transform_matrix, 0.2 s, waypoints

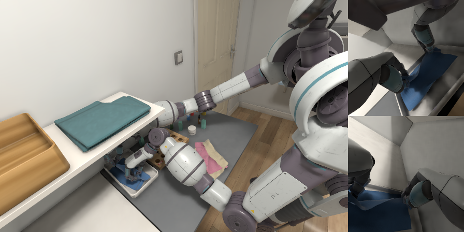R 890 144 69, 13 13 -98, 69 70 18, 0, tips 20 51 153, 30 62 155, 6 60 154. L 740 186 59, 13 13 -98, -69 -70 -19, 0, tips 21 -53 151, 30 -69 154, 6 -65 152. Base. Camera 351 606 755, 28 -78 -57, -96 -27 -9
right matrix: -0.712 0.691 0.128 0.890 0.703 0.699 0.132 0.144 0.002 0.184 -0.983 0.069; gripper: 0.000; thumb: 0.020 0.051 0.153; index: 0.030 0.062 0.155; middle: 0.006 0.060 0.154
left matrix: 0.713 -0.689 0.131 0.740 -0.701 -0.700 0.135 0.186 -0.001 -0.188 -0.982 0.059; gripper: 0.000; thumb: 0.021 -0.053 0.151; index: 0.030 -0.069 0.154; middle: 0.006 -0.065 0.152
base: 0.000 0.000 0.000

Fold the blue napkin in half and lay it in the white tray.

right matrix: -0.712 0.693 0.114 0.893 0.703 0.702 0.119 0.153 0.002 0.165 -0.986 0.060; thumb: 0.023 0.068 0.147; index: 0.029 0.049 0.149; middle: 0.006 0.055 0.152
left matrix: 0.713 -0.692 0.111 0.743 -0.701 -0.703 0.119 0.195 -0.004 -0.163 -0.987 0.051; thumb: 0.023 -0.062 0.147; index: 0.030 -0.060 0.151; middle: 0.006 -0.063 0.152
